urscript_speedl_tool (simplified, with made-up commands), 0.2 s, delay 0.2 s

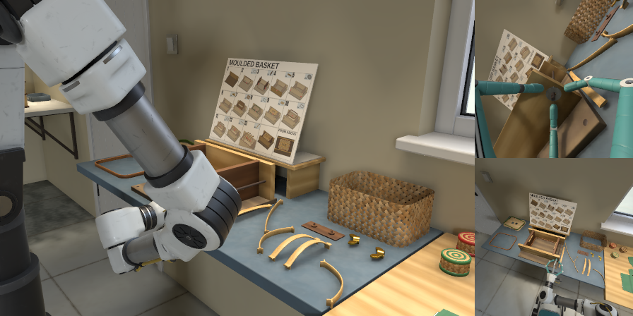R -51 414 1036, 76 1 65, -1 100 0, 42, tips 0 -27 168, 24 14 168, -23 13 167. Base. Camera 483, 0 28 96, 100 0 0

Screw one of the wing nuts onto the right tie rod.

speedl(in_tool([0.001, -0.051, -0.103, 0.00, 0.00, 0.00]), a=5)
rq_move(193)
set_thumb([0.000, 0.000, 0.000])
set_index([0.000, 0.000, 0.000])
set_middle([0.000, 0.000, 0.000])
set_base([0.000, 0.000, 0.00])
